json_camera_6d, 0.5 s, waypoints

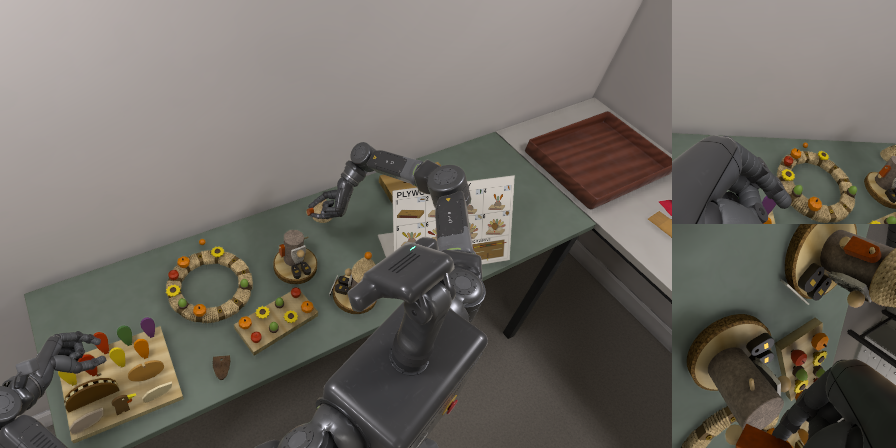R -66 -40 1602, -94 27 20, 27 96 -4, 4, tips 16 33 124, 16 59 126, 7 45 62, -10 43 55, -22 42 51. L -494 262 1110, 67 11 73, 48 68 -55, 17, tips 15 -25 124, 15 -70 126, 6 -44 74, -9 -40 66, -22 -39 60. Base. Camera 1374, 7 -65 -75
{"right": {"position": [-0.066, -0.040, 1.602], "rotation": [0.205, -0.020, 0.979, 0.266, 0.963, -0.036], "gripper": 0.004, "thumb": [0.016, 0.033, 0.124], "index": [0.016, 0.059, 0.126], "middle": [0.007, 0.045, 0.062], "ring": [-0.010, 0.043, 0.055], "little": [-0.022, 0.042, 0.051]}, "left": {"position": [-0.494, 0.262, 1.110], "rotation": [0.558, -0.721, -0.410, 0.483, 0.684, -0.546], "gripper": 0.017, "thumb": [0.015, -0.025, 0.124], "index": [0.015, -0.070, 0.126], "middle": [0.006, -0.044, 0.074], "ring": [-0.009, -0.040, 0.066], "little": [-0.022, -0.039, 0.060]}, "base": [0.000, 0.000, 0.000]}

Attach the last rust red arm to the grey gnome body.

{"right": {"position": [-0.057, 0.026, 1.654], "rotation": [0.140, 0.062, 0.988, 0.364, 0.925, -0.110], "gripper": 0.000, "thumb": [0.018, 0.042, 0.122], "index": [0.017, 0.049, 0.122], "middle": [0.006, 0.045, 0.063], "ring": [-0.011, 0.043, 0.055], "little": [-0.021, 0.041, 0.051]}, "left": {"position": [-0.494, 0.262, 1.110], "rotation": [0.557, -0.721, -0.411, 0.483, 0.685, -0.546], "gripper": 0.017, "thumb": [0.016, -0.025, 0.124], "index": [0.014, -0.070, 0.126], "middle": [0.006, -0.044, 0.073], "ring": [-0.009, -0.040, 0.066], "little": [-0.022, -0.039, 0.060]}, "base": [0.000, 0.000, 0.000]}
